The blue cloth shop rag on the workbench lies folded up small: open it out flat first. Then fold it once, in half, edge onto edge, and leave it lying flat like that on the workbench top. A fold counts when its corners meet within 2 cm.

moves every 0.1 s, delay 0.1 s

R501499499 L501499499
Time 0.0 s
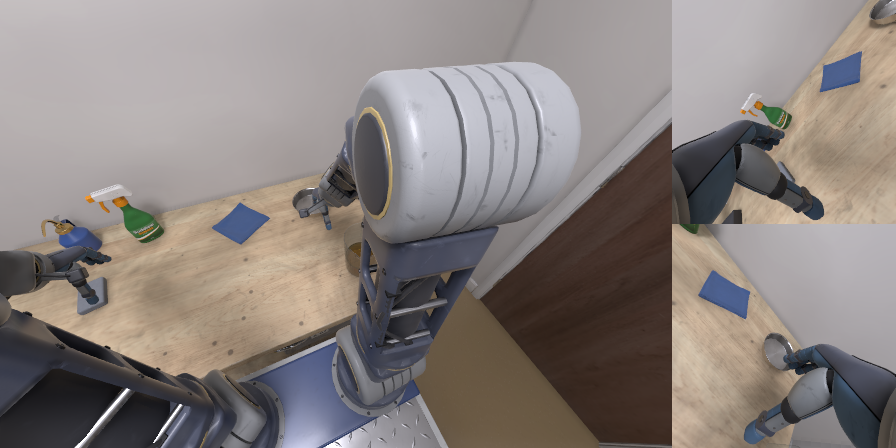C549 R490623366500600500462500593081t513490603i518589604m503590605r489590602e516522283 L376612311500600500538500407081t513510603i518411604m503411605r489410602e445523255

Lm500501500
Li498500500m500516499r500509501
Li496500500m500537488r500536496
Li496500500m501547468r502554473
Li497500500m502536463r502544457
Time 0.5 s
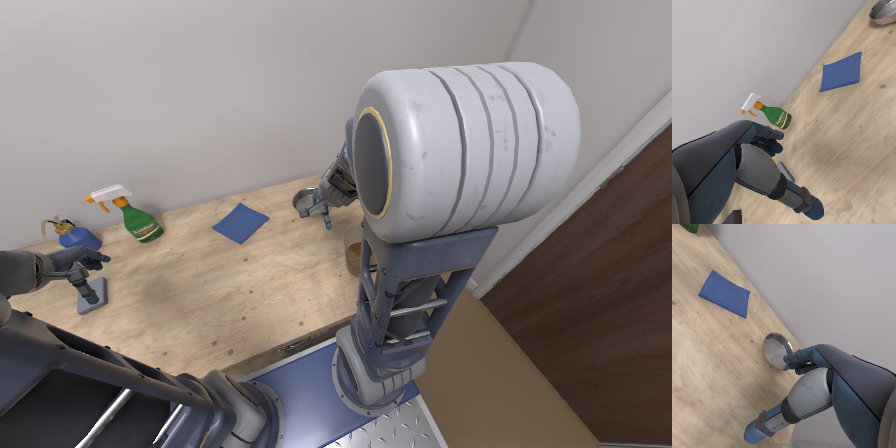C549 R490623366500600500462500593081t513490603i518589604m503590605r489590602e516522283 L376612311500600500538500407069t513510603i514411604m504447593r489446597e445523255

Lm501516473r502521462
Lm501504488r501504480
Lm500501494
Lm500500496r500500496
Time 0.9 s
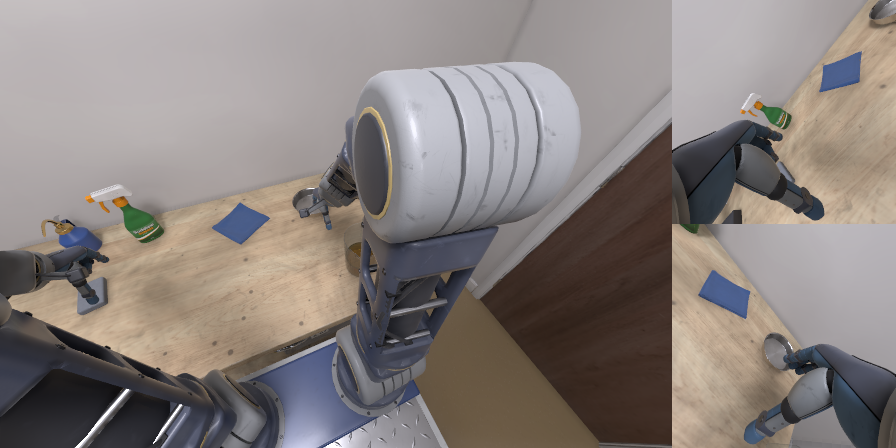C549 R490623366500600500462500593081t513490603i518589604m503590605r489590602e516522283 L376612311500600500538500407061t513511603i513411604m505463565r492467559e445523255

Rm500499500 Lm500500497r500499497
Ri498500500m500484499r500491501
Ri496500500m500463488r500464495
Ri496500500m501453468r502446473 Lr500500499
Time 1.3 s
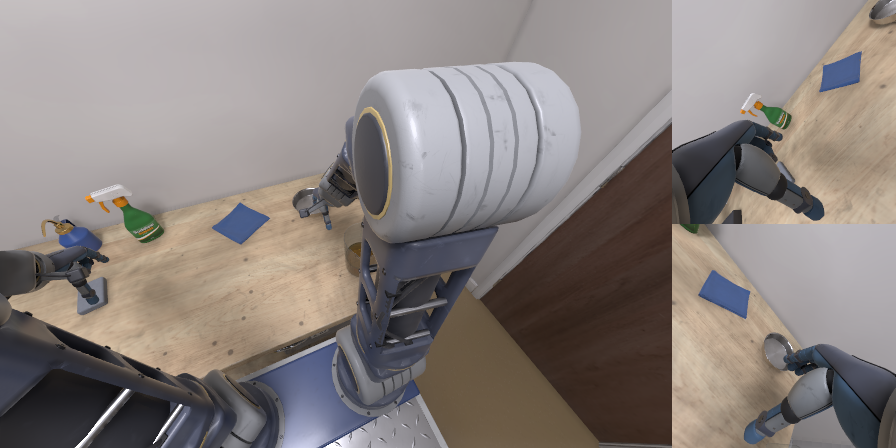C549 R490623366500600500462500593078t513490603i516589604m503572603r489577603e516522283 L376612311500600500538500407061t513511603i513411604m505463563r492466556e445523255

Ri497500500m502464463r502456456
Rm501484473r502480460
Rm501496488
Rm500499494
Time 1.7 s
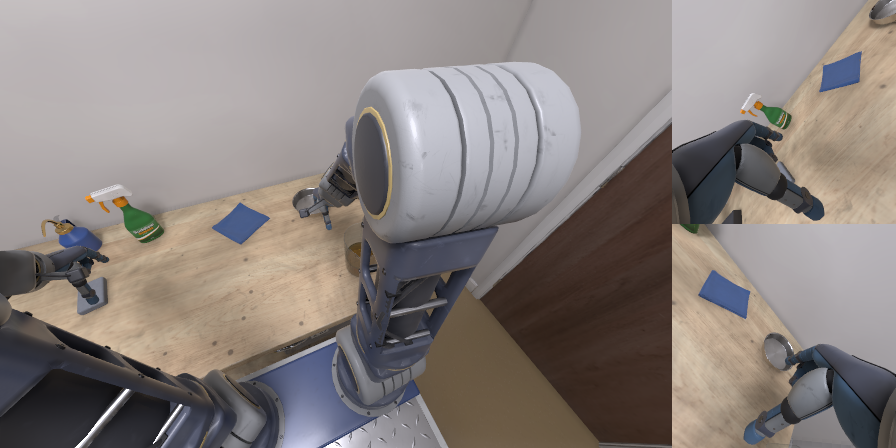C549 R490623366500600500462500593061t513489603i513589604m505537567r491534558e516522283 L376612311500600500538500407061t513511603i513411604m505463563r492466555e445523255

Rt500501500i500499500m500500496r500500497 Lt500499500i500501500
R500500500500499500500t500512501i500489501r500500499 L502501503500499500500t500488501i500511501
R499500502500498500500t500514501i500486501 L506503510500498500500t500488501i500514501
R499501505500496500500t500514501i500485501 L512507522500496500500t500486501i500515501
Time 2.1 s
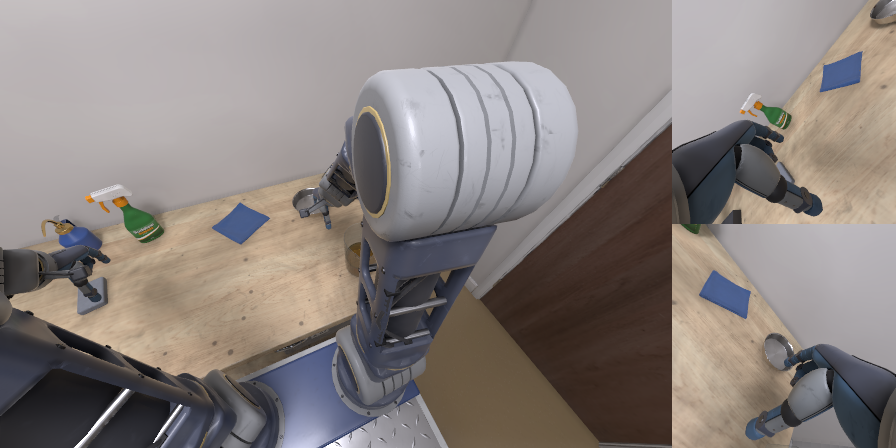C549 R490623367500600500461500592047t513499604i513579605m505537563r491534556e516522284 L377613313500600500539500408047t513502604i513421605m505463563r492466555e445523256

R499502508500494500500t500512500i500487500 L518511535500494500500t500488500i500513500
R498503511500492500500t500513500i500487500 L522515543500492500500t500487500i500513500
R498504511500492500500t500507500i500495500m500500499r500500499 L523516546501491500500t500498500i500501500
R498503511501492500500t501520497i501482497m500500497r500500498 L522514544501492500500t501487499i501511499m500500499r500500499
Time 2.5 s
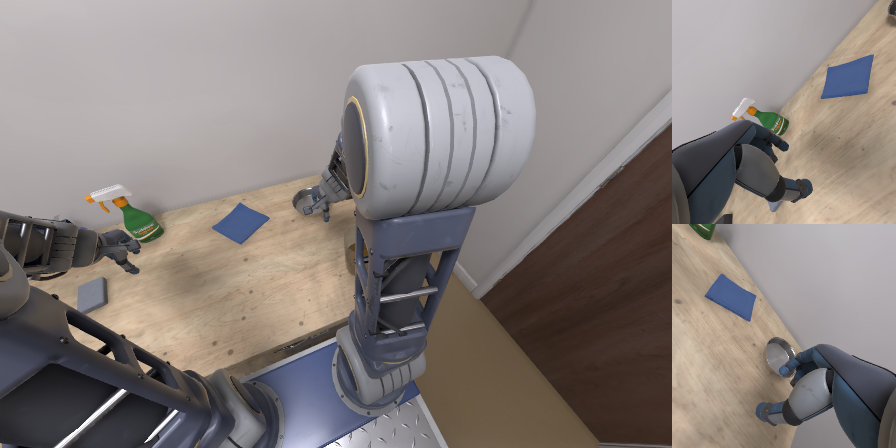C549 R489625371501600500451501587026t513513605i513564605m505537563r491534556e513523291 L386620331501600500549499413027t513489605i513435605m505463563r492466555e443524262

R498502509501493501500t500502500i500498500m500499500r501500500 L520512540500493500500t500497500i500503500m500501500r500500501
R498502508500493501500t500500499i500498500m500500501r500500501 L518511537500493500500m500501500r500500501
R498502508500493500500t499495501i499506501r500500501 L518511536501493500500t500493499i500507499m500500499r500499500
R498502509500494500500 L518511535501493500500t499499500i499499500m500499500r500500499e514509535
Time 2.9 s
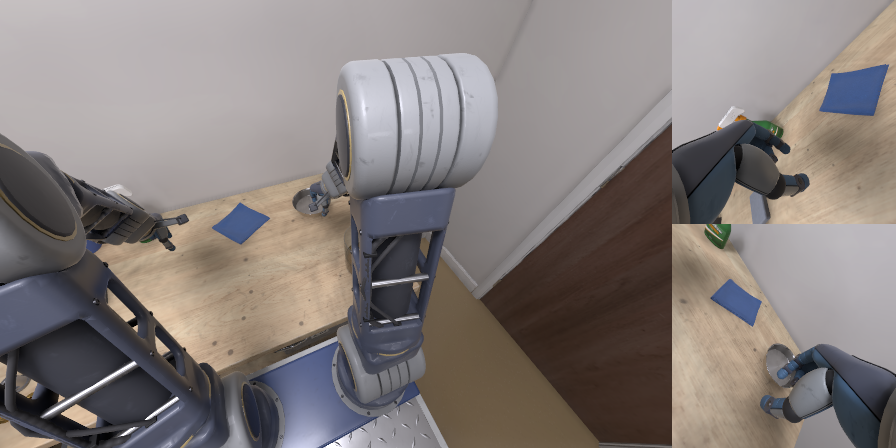C549 R488626376500600500442500581019t513517604i513560605m505537562r492534556e512525296 L394625348500600500558499418019t513484604i513440605m505464562r492466556e444526275

R498503509500494500500 L519512537500493500500r500500499e519512539
R498503510500492500500 L521514542500492500500m500500501r500501500
R498503511500491500500 L524515546501492500500t500502500
R498503511500492500500 L525515547501491501500
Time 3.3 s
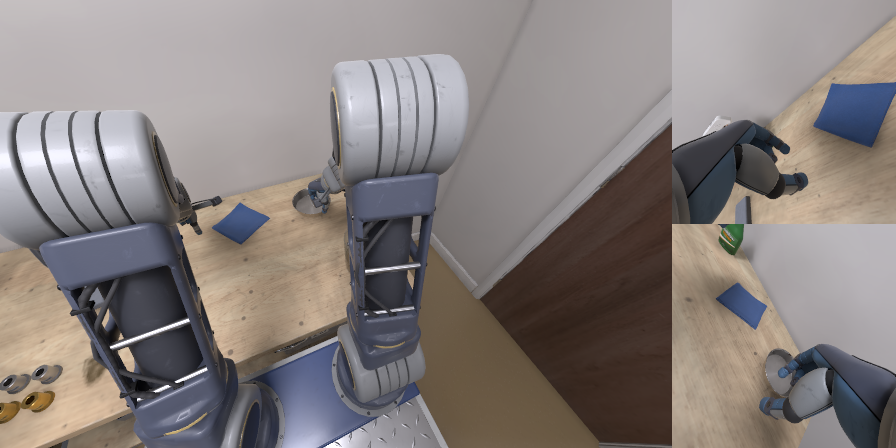C549 R487628380500600500433500574021t512516605i513562605m505537563r492534556e511526303 L402632366501600500567499425020t512483604i513438605m505463562r492467555e455533294

R497503511500492500500 L524515546500491501500
R497504512500492500500 L524516546500492500500
R497504511500492500500 L521517543501492500500
R498505511500492500500 L519519538501493500500
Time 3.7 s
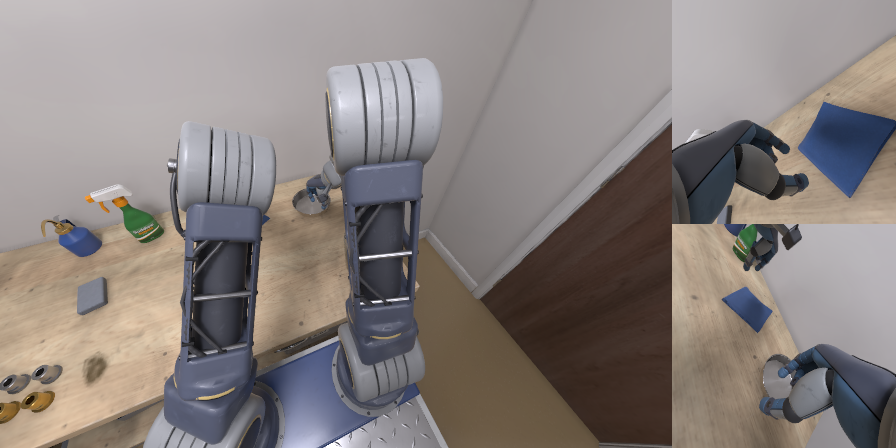C549 R485630386500600500424501566021t512516605i513562605m505537563r492534556e509529310 L412639386500600500576500435021t512484604i512438605m505464563r492467555e470548312

R498505511501493500500e494508517 L517522532500493500500
R497506512501494500500 L514525529500493500500
R496508513500494500500 L513527527501494500500
R497509514500494500500 L512530524501494500500
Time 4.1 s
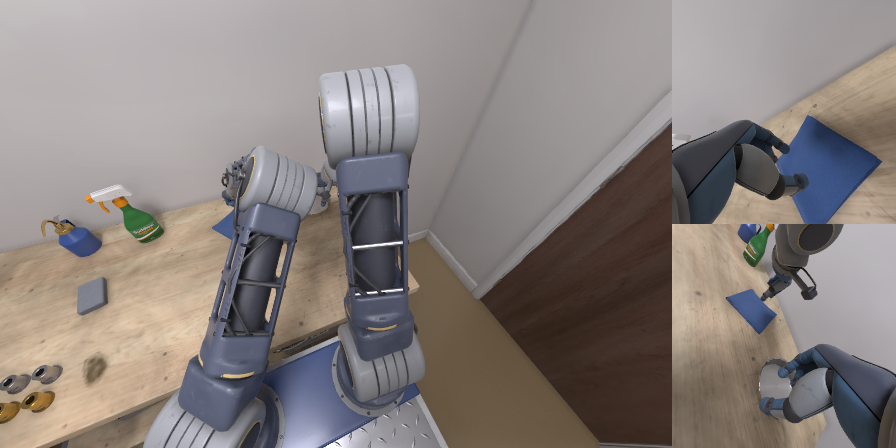C549 R484633391500600500418500558021t512516605i513562605m505537563r492534556e507533318 L419650400500600500582500443021t512484604i512438605m505464563r492467555e478564323

R497508513500494500500 L511529521500494500500
R498505510500495501500 L508522516500496500500
R499503506 L505513510501497500500
R499501502500499500500 L502505503
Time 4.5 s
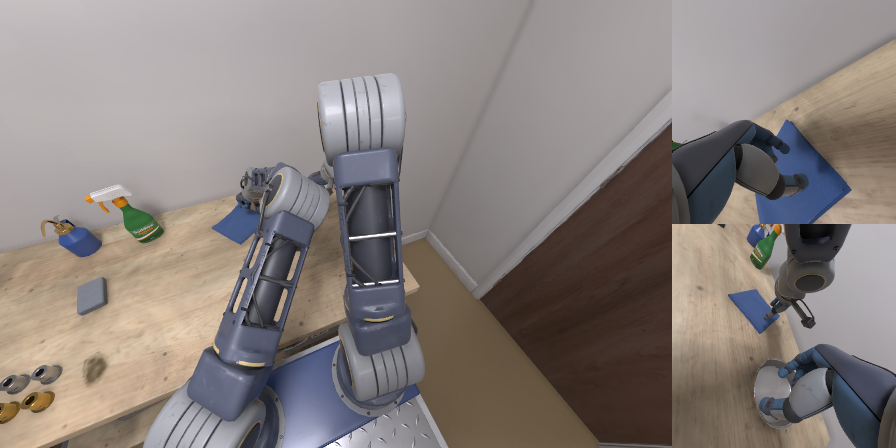C549 R484636396500600500414500551021t512516605i513562605m505537563r492534556e508537324 L423660407500600500586500449021t512484604i512438605m505464563r492467555e482577329

hold
L500499499500500500500
hold
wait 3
R500498498 L500497498
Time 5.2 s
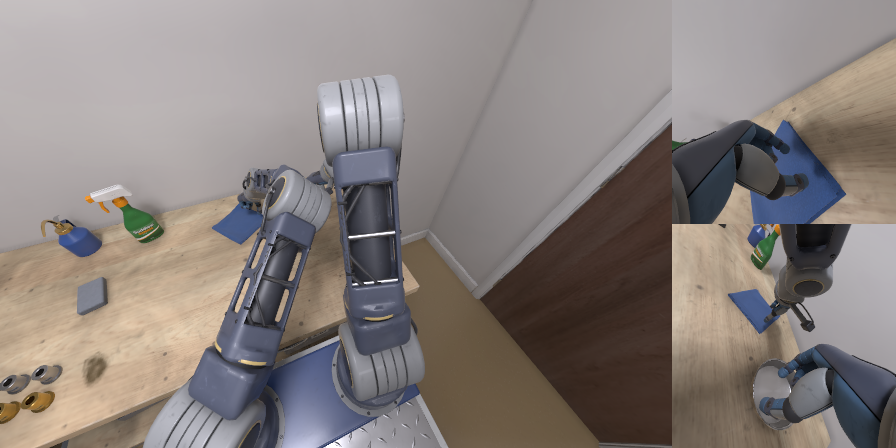C549 R483636397500600500414500551021t512516605i513562605m505537563r492534556e506537324 L423661408500600500586500449021t512484604i512438605m505464563r492467555e481578329

hold
R500498498
hold
hold
L501504497
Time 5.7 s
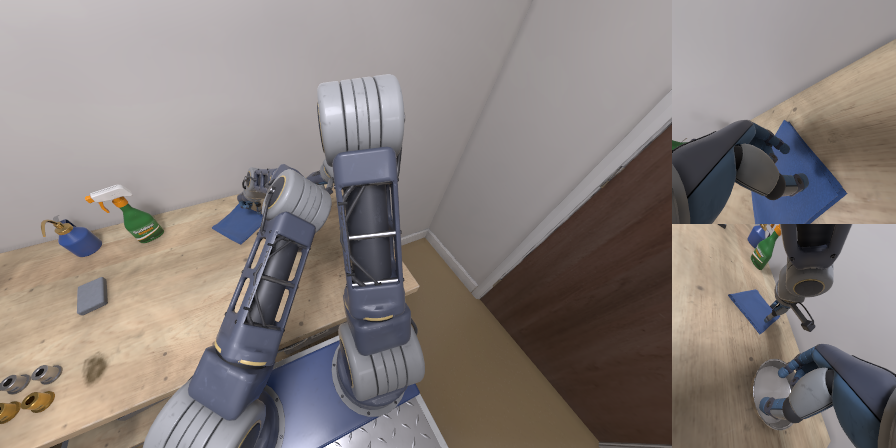C549 R483636396500600500414500551021t512516605i513562605m505537563r492534556e507537323 L423660407500600500586500449021t512484604i512438605m505464563r492467555e481577329

L502510495
L503512495500499500500
L502511496
L501508497
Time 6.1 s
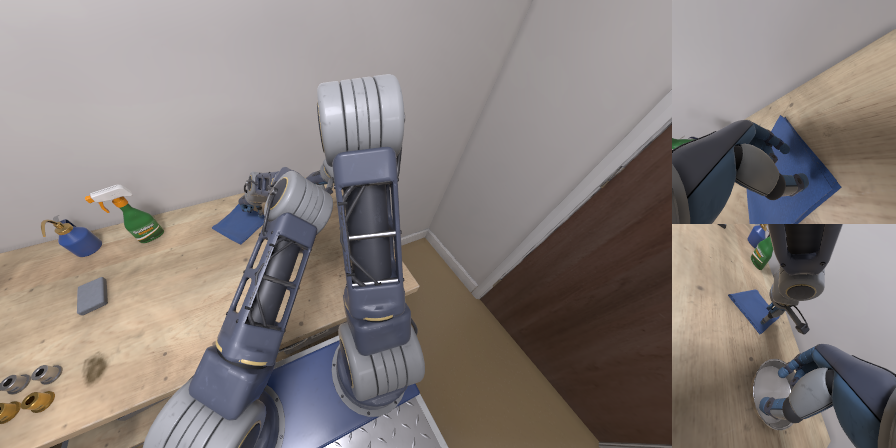C549 R483636396500600500414500551021t512516605i513562605m505537563r492534556e507537323 L424665406500600500586500450021t512484604i512438605m505464563r492467555e483580330

L501506498
hold
L500500499
hold
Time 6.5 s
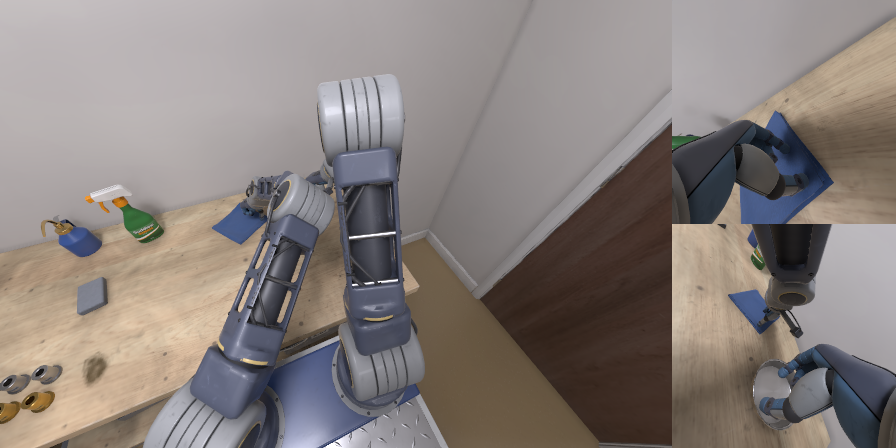C549 R483636396500600500414500551021t512516605i513562605m505537563r492534556e507537323 L424667406500600500586500450021t512484604i512438605m505464563r492467555e483581330

hold
L500500499
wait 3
L500500499
L500501499
hold
hold
Lt500495500i500505500
hold
Li500505500
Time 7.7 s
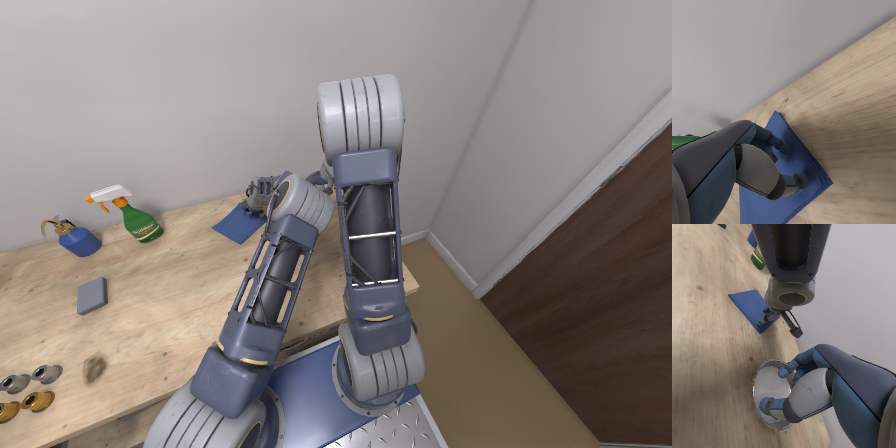C549 R483636396500600500414500551021t512516605i513562605m505537563r492534556e506537324 L424667406500600500586500450018t512482604i512441605m505464562r492467555e483581330

Lt500495500i500505500
Li500505500
Lt500496500i500506500
Lt501495500i501506500
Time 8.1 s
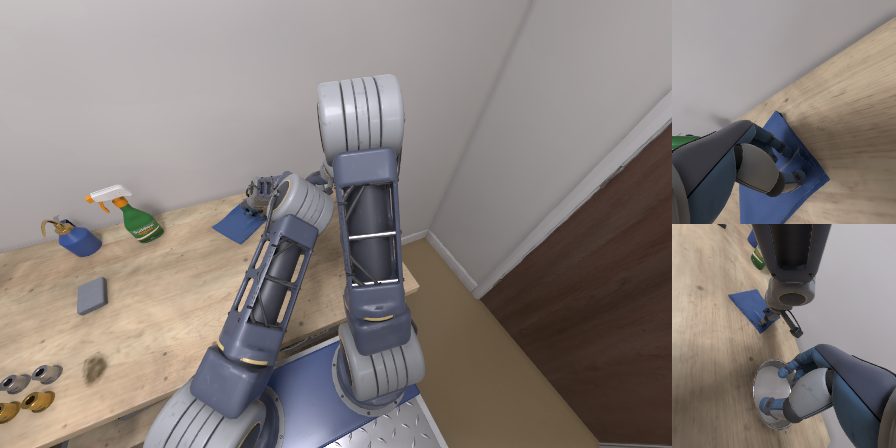C549 R483636396500600500414500551021t512516605i513562605m505537563r492534556e506537324 L424667406500600500586500450012t512479605i513445606m505464562r492467555e483581330

Li501506500
Lt501495500i501506500
Lt500495500i500506500
Lt500494500i500507500
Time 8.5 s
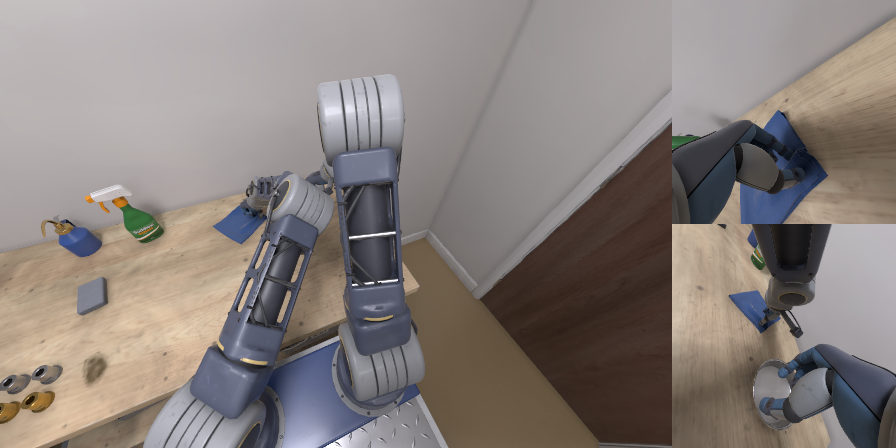C549 R483636396500600500414500551021t512516605i513562605m505537563r492534556e506537324 L424667406500600500586500450005t512476605i513451606m505464562r492467555e483581330

Lt500494500i501507499
Lt500493500i501508498
Lt501493498i502508497
Lt502484495i503516494m500500498r500499498
